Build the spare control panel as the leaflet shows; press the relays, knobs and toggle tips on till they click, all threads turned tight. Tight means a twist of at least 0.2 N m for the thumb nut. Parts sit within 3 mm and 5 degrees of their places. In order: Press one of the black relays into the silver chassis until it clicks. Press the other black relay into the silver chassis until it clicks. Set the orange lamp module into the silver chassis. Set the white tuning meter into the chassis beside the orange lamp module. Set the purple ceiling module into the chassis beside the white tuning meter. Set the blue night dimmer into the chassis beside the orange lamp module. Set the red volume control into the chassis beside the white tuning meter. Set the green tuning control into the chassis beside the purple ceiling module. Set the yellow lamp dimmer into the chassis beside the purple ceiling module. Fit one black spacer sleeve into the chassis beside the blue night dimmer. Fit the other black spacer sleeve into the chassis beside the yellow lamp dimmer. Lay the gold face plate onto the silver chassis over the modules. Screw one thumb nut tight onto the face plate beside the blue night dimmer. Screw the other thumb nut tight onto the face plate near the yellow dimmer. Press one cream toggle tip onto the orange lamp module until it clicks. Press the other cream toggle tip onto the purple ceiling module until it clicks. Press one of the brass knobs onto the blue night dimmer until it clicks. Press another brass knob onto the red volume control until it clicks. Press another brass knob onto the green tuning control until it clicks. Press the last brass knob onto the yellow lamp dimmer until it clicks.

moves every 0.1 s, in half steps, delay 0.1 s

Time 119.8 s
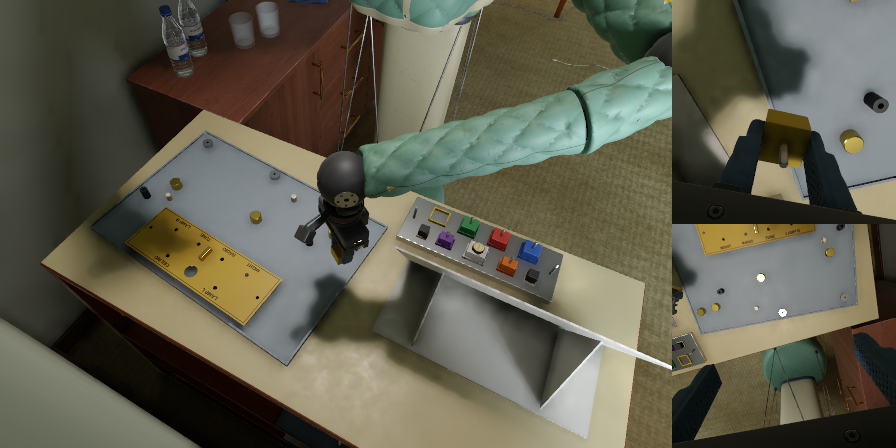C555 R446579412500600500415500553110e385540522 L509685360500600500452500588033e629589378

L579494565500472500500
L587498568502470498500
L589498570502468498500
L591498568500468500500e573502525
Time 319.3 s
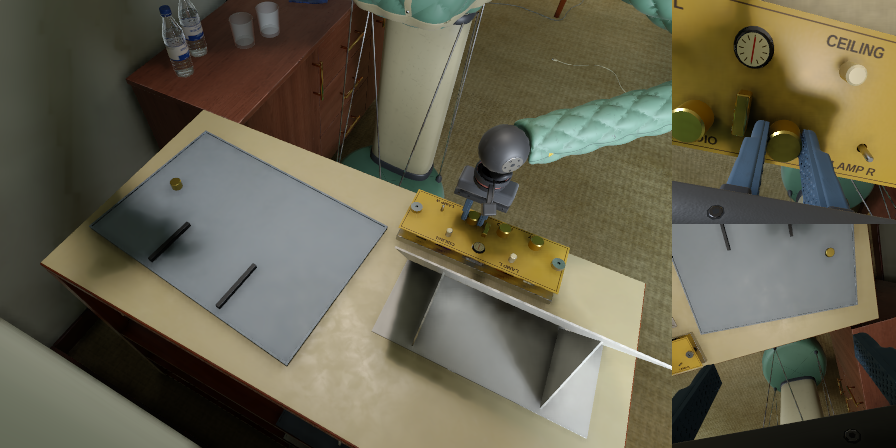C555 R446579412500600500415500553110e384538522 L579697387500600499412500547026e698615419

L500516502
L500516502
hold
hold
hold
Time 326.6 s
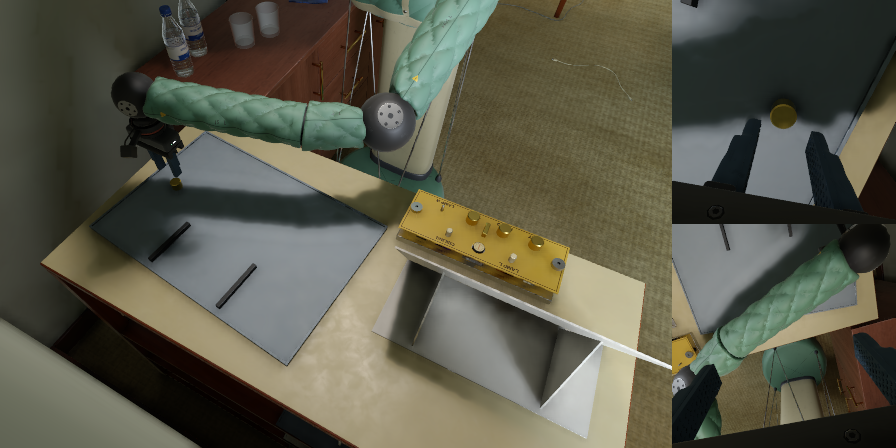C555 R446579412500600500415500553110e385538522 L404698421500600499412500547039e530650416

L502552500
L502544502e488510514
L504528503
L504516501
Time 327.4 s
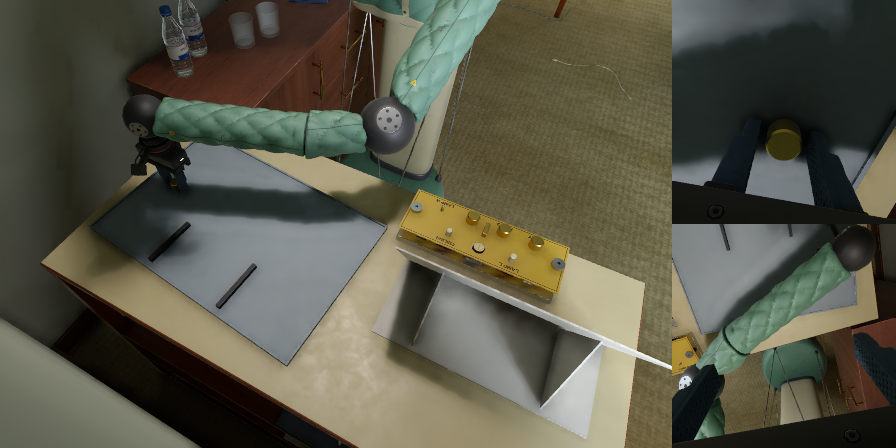C555 R446579412500600500415500553110e385538522 L404709421500600500412500547039e531653418

hold
hold
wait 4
L504496503
hold
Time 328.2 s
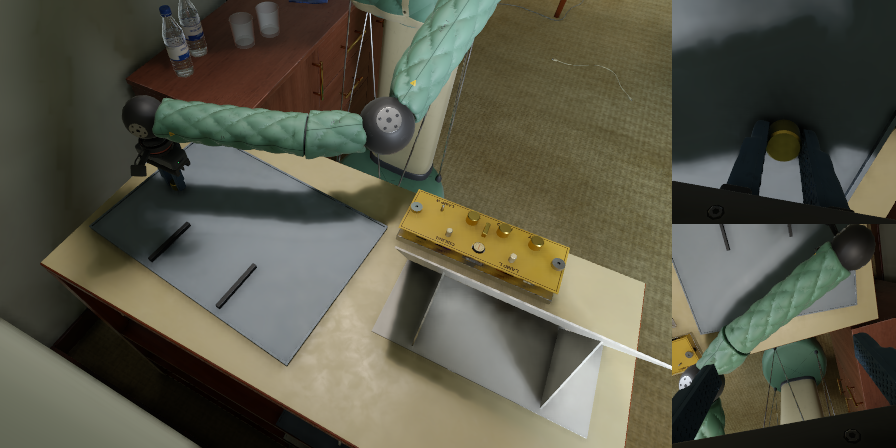C555 R446579412500600500415500553110e385538522 L404709421500600500412500547026e531653418

hold
hold
L502486502
L502474502
L502452500
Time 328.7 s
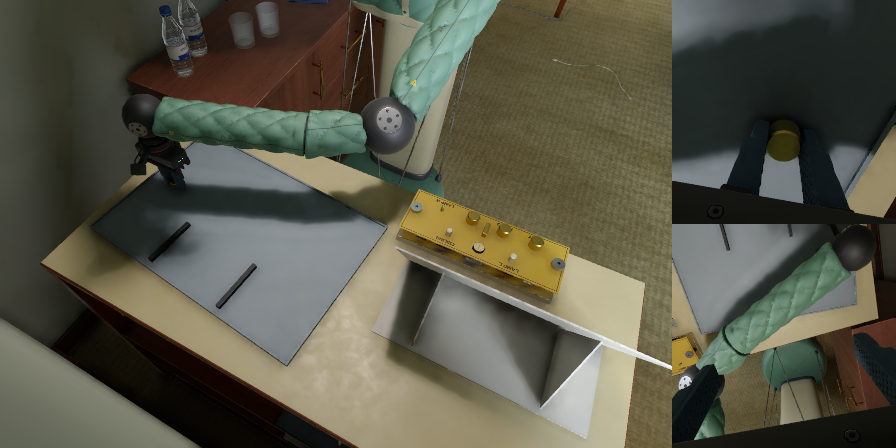C555 R446579412500600500415500553110e385538522 L404707421500600500412500547026e531653417

L504438501
L506436501
L512444500
L523450497
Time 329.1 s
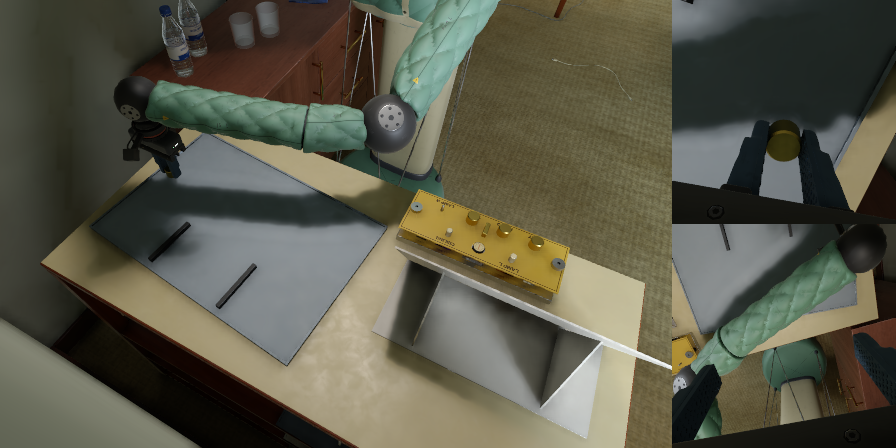C555 R446579412500600500415500553110e385538522 L404695421500600500412500547026e531649415

L533458495e515486482
L547468495
L558474493
L570484490
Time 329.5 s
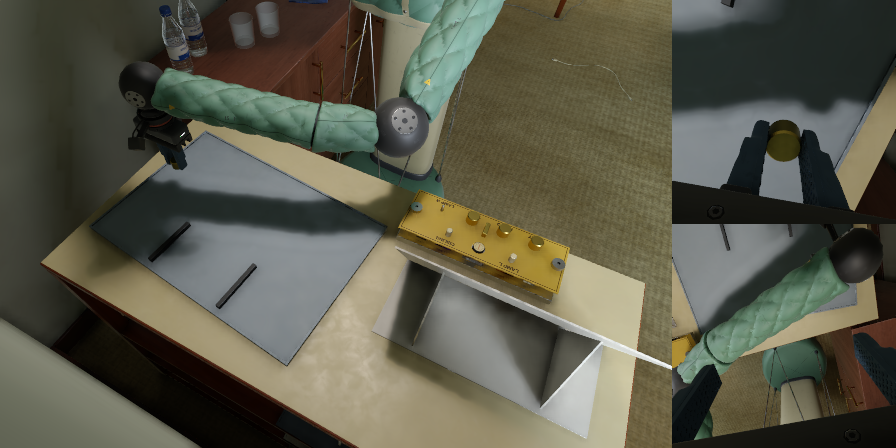C555 R446579412500600500415500553110e385538522 L413688420500600500412500547026e539649409

L583486486
L597492486
L610494484e590516467
L616498483e596512468
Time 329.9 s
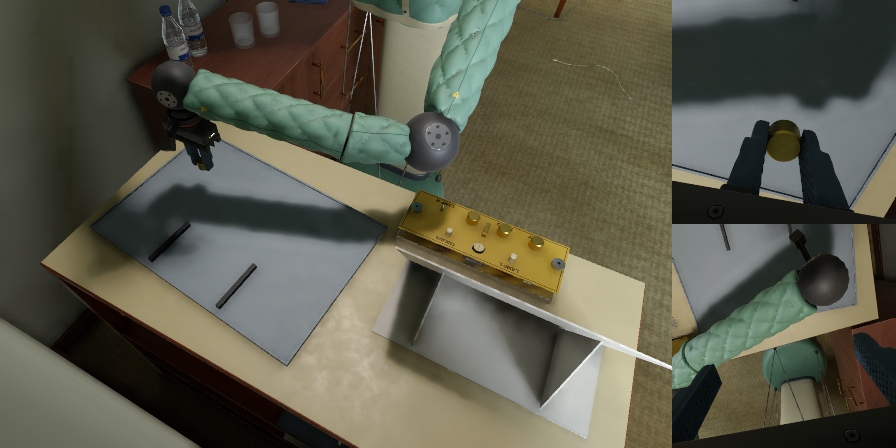C555 R446579412500600500415500553110e385538522 L429687417499600500412500547026e551652404

L614496483e597512472
L616498483e599506473
L614498485e603478461
L614496483e605468463
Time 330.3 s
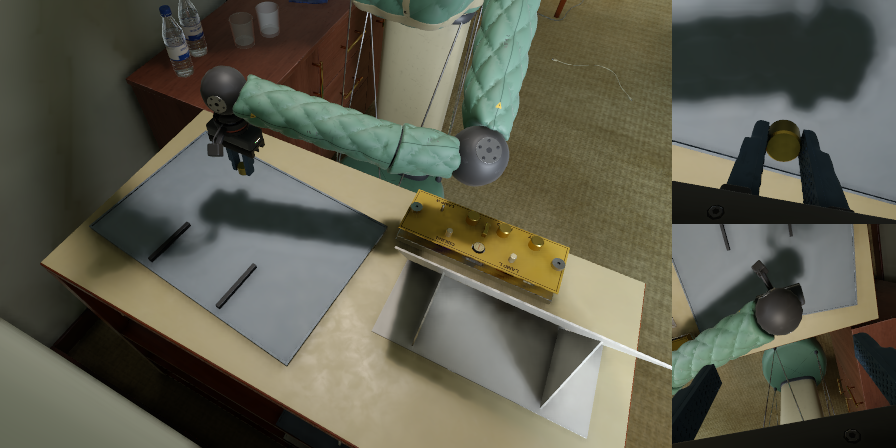C555 R446579412500600500415500553110e385538522 L456687413500600500412500547026e579652395

L616496481e607482476
L616500483e607496490
L616498483e608496494
L614496483e608492498
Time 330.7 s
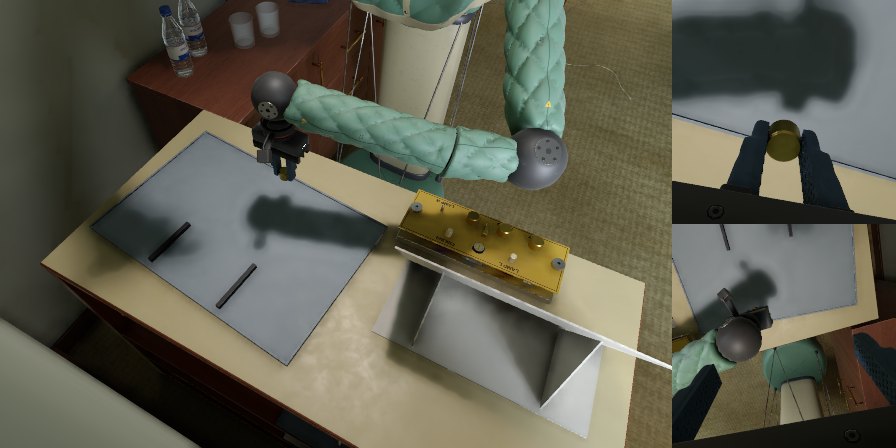C555 R446579412500600500415500553110e385538522 L480686409500600500412500547026e604649391

L614498485e607488500
L614498485
L616496483
L612496483
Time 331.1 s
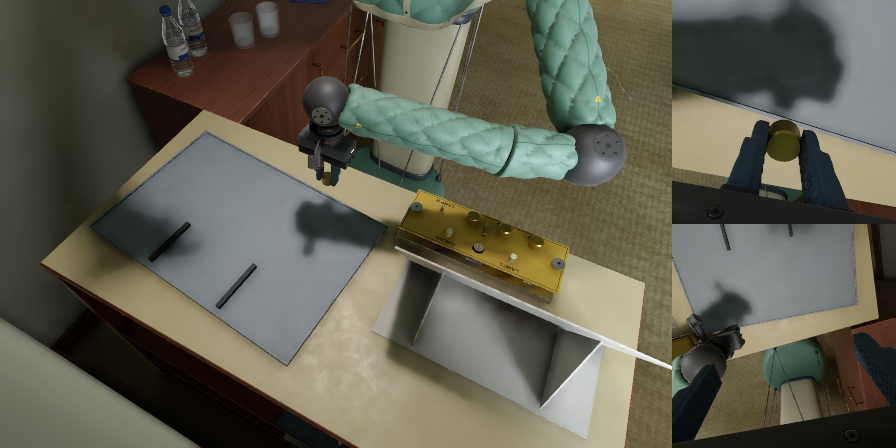C555 R446579412500600500415500553110e385538522 L501686405500600500412500547026e622647391

L612498483
L610498484
L612498485e608460524
L612496485e605454528
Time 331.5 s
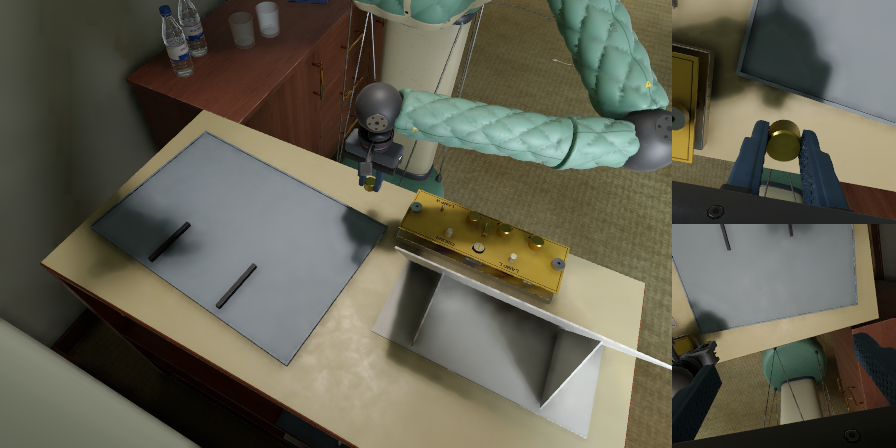C555 R446579412500600500415500553110e385538522 L528686401500600500412500547026e654638397

L609496486e602452532
L609498486e601456540
L607496486e594460545
L597496486
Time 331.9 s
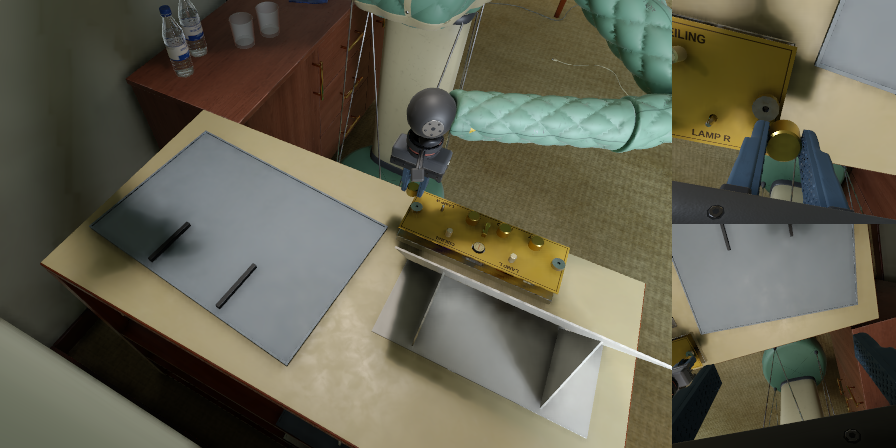C555 R446579412500600500415500553110e385538522 L548686397500600500412500547026e671630402

L578496490
L552496494
L533498497
hold
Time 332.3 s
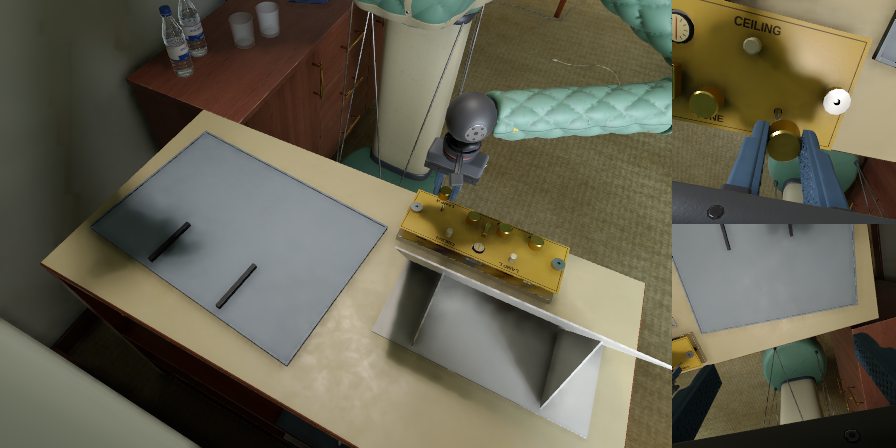C555 R446579412500600500415500553110e385538522 L563686395500600500412500547026e687621411

L504496501
hold
hold
hold
hold
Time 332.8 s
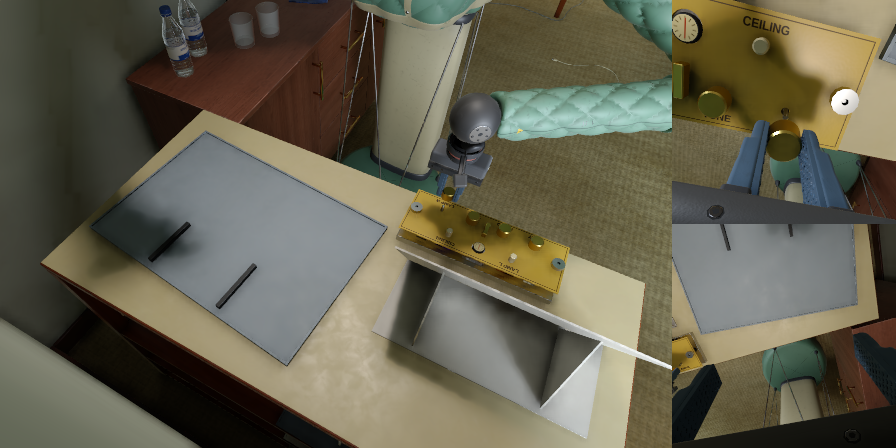C555 R446579412500600500415500553110e385538522 L564686395500600500412500547026e689620412

L497498504
L495498505
hold
hold
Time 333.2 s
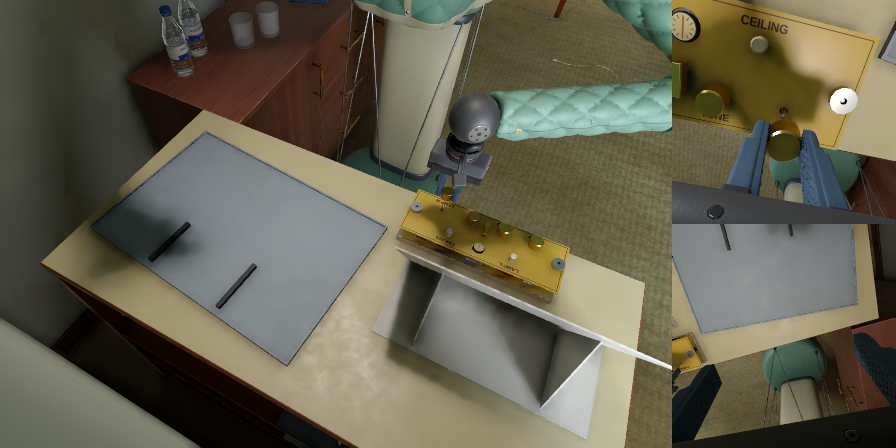C555 R446579412500600500415500553110e385538522 L564686395500600500412500547026e688620411

hold
L500502502
L500510500
L500518500
L500522502
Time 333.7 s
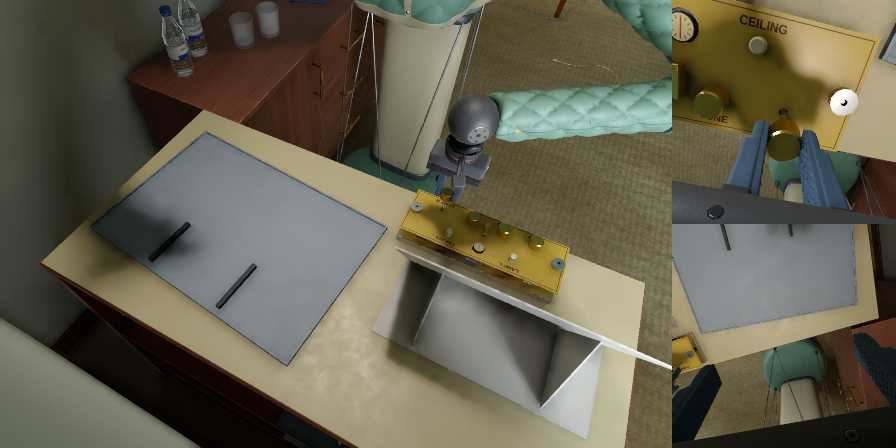C555 R446579412500600500415500553110e385538522 L564688395500600500412500547026e688621412

L499522504
L499518504
L498512502
L498506502
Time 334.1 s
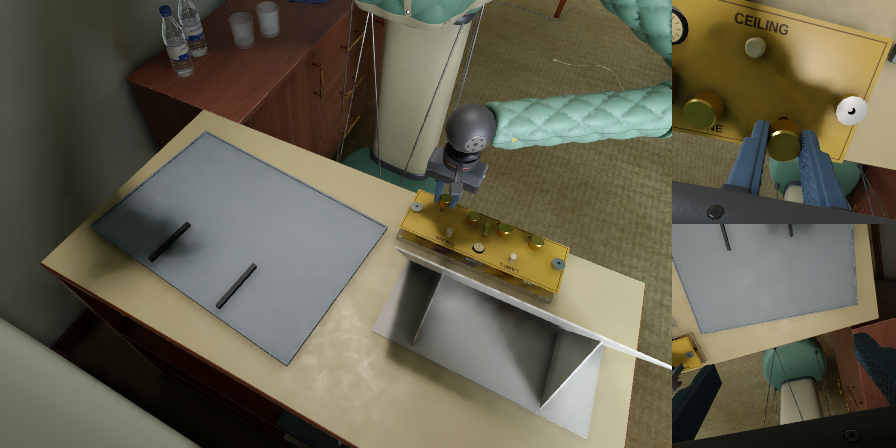C555 R446579412500600500415500553110e385538522 L564692395500600500412500547026e688622412

L500504502
L499504504
L499506504
L500508502
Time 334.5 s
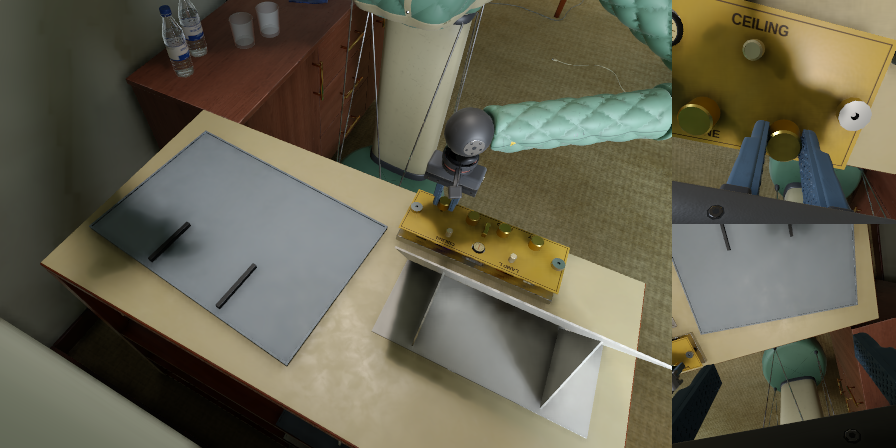C555 R446579412500600500415500553110e385538522 L564694395500600500412500547026e688623412

L500510502
L500512502
L499510504
L500510502
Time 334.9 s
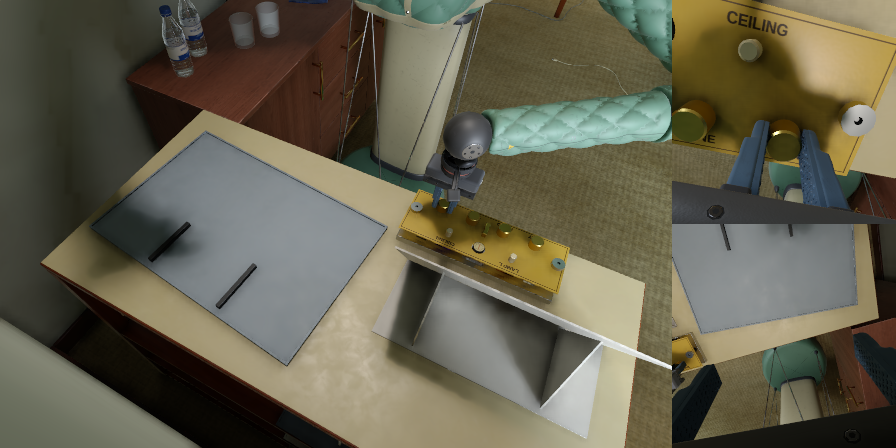C555 R446579412500600500415500553110e385538522 L563697395500600500412500547026e687624412

L500512502
L502516502
L500516502
hold
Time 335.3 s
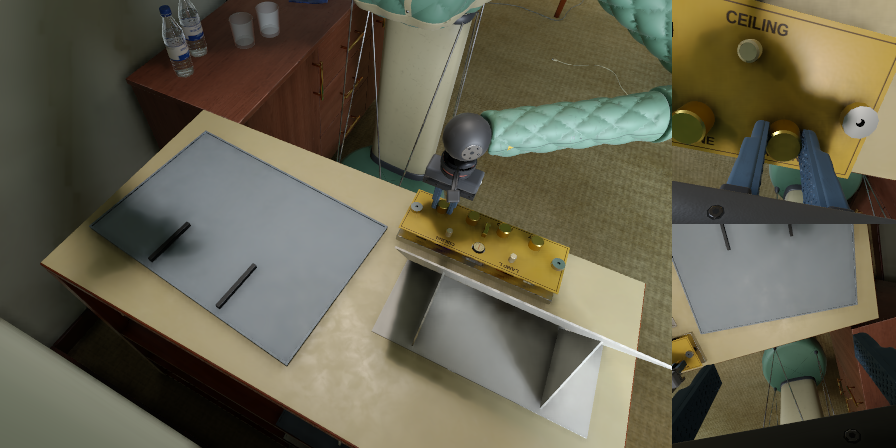C555 R446579412500600500415500553110e385538522 L563697395500600500412500547026e687625412

hold
L500508502
L499502504
L499496504
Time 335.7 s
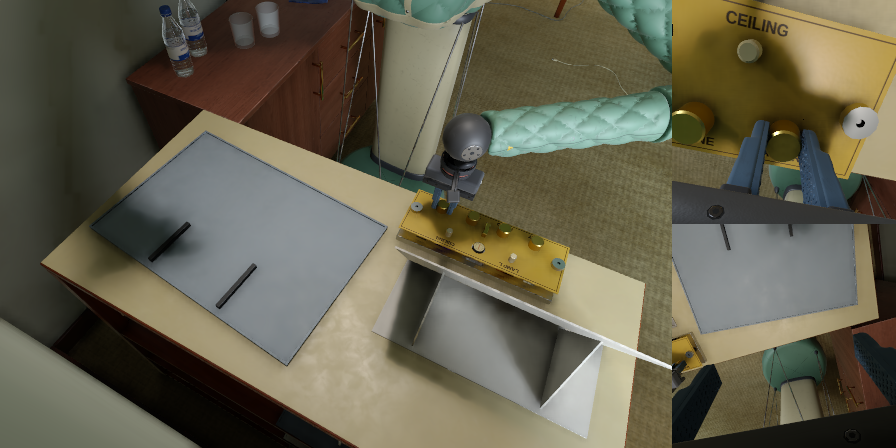C555 R446579412500600500415500553110e385539521 L563697395500600500412500547026e687625412

L499490504
L499488504
hold
hold
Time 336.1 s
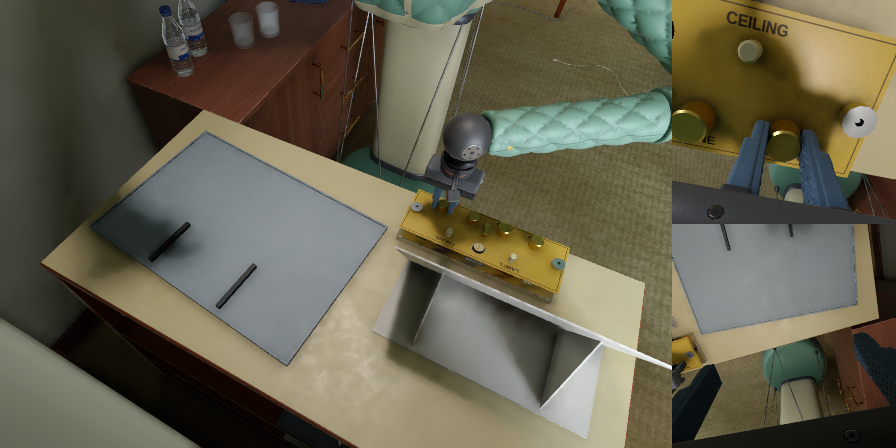C555 R446579412500600500415500553110e385538522 L563697395500600500412500547026e687624412

hold
L500496502
L500500502500500500510
hold
hold
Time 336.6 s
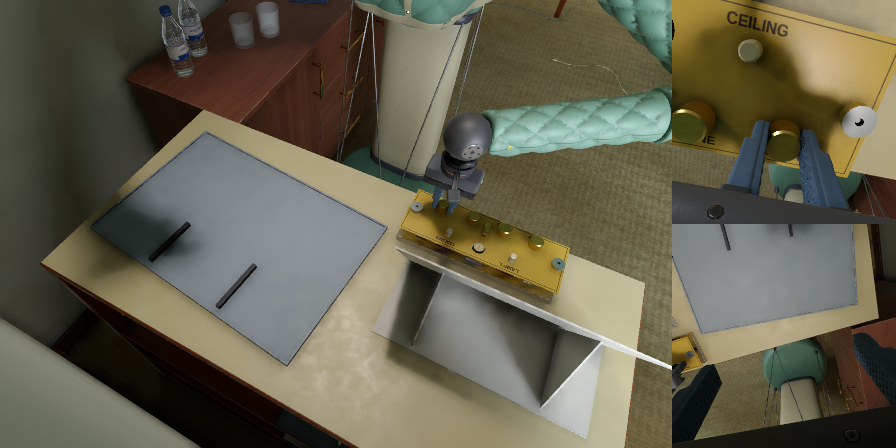C555 R446579412500600500415500553110e385538522 L563697395500600500412500547032e687624412

hold
L500496502
L499488504
L499478504
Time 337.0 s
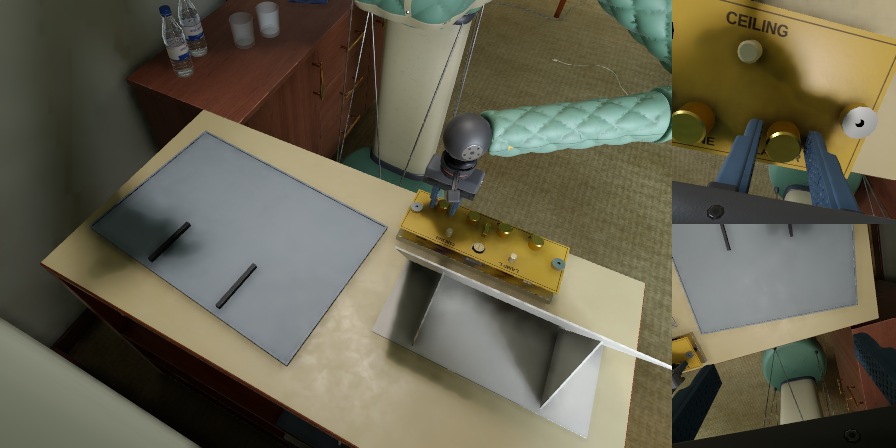C555 R446579412500600500415500553110e385538522 L563697395500600500412500547036e687624412

L499458504
L499440504
L501426506
L505420509
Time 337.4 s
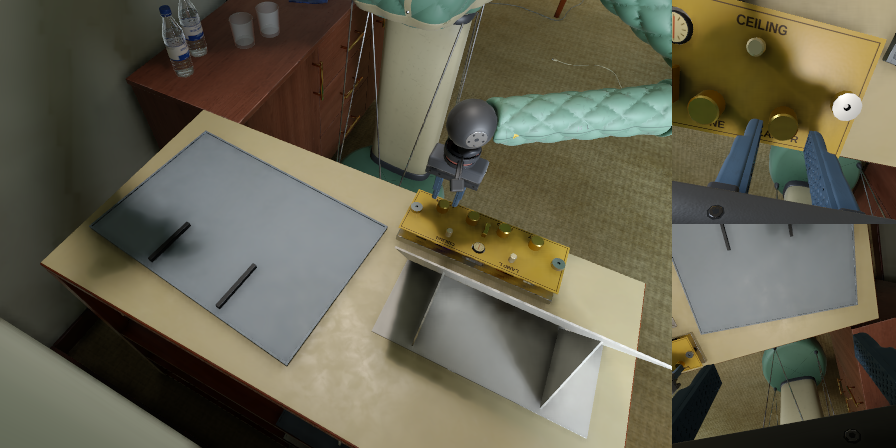C555 R446579412500600500415500553110e385538522 L564686395500600500412500547036e689621412

L509422520
L514424528e510470500
L515434535e508468499
L515442533e510474501
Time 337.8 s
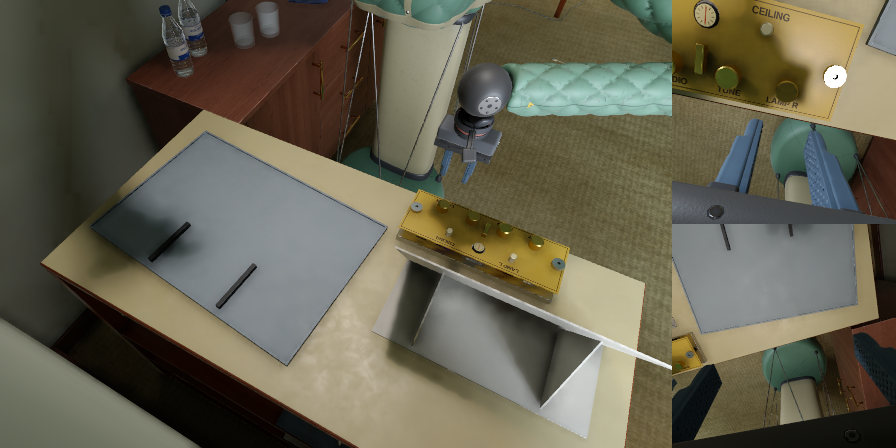C555 R446579412500600500415500553110e385538522 L566670400500600500412500547036e692613412

L512460528e504492503
L507476519e500498500
L505488509
L501494504
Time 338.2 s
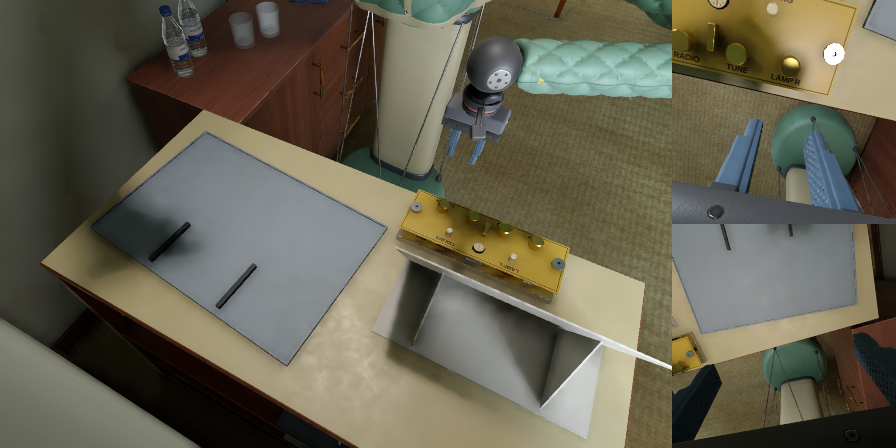C555 R446579412500600500415500553110e385538522 L568665403500600500412500547036e694610414

hold
hold
hold
hold
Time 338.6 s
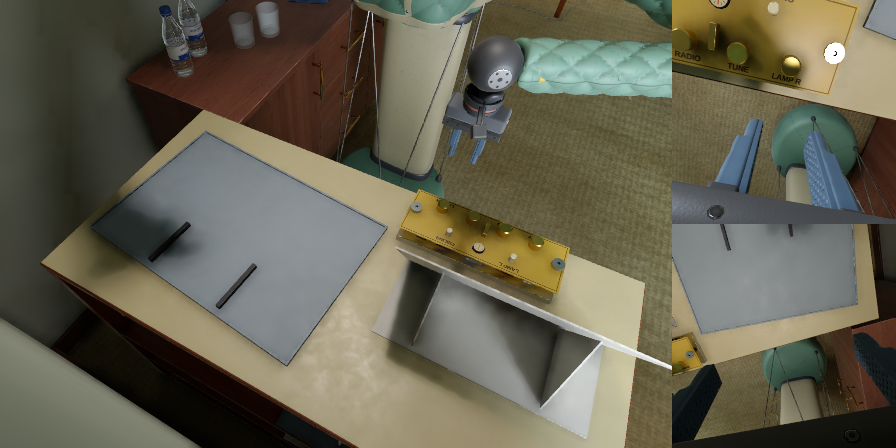C555 R446579412500600500415500553110e384538522 L568665404500600500412500547036e694610414

hold
hold
hold
hold
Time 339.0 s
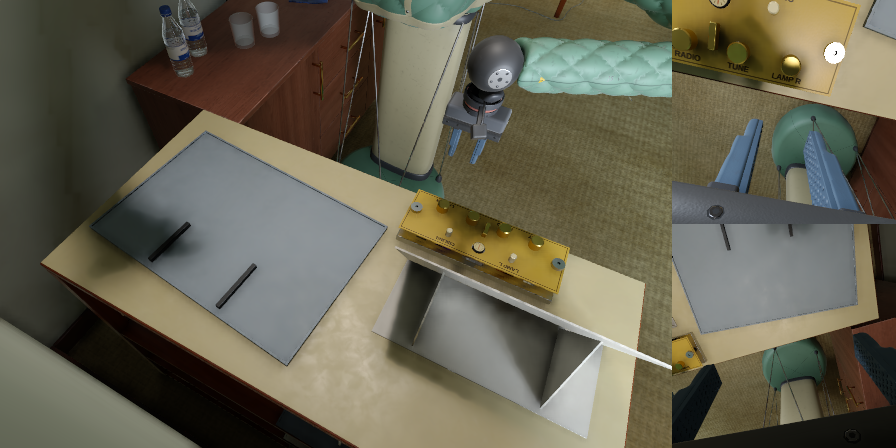C555 R446579412500600500415500553110e385538522 L568665404500600500412500547036e694610414

done
